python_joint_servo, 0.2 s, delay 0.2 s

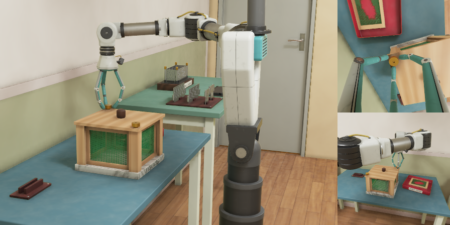R joints 101 54 -103 75 -84 86 70, 603 -346 961, 0 0 -100, -64 76 0, 37, tips 0 -25 200, 22 12 200, -22 12 199. Torso joints 357. Base. Camera -210 1549 1407, 28 -93 -22, -96 -29 2
arm.servo_j([1.764, 0.948, -1.798, 1.316, -1.462, 1.497, 1.224])
arm.gripper.move(0.037)
arm.move_thumb(0.000, -0.025, 0.200)
arm.move_index(0.022, 0.012, 0.200)
arm.move_middle(-0.022, 0.012, 0.199)
torso.move(0.357)
base.move(0.000, 0.000, 0.000)

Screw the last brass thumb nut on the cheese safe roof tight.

arm.servo_j([1.750, 0.949, -1.779, 1.315, -1.472, 1.507, 0.197])
arm.move_index(0.021, 0.012, 0.200)
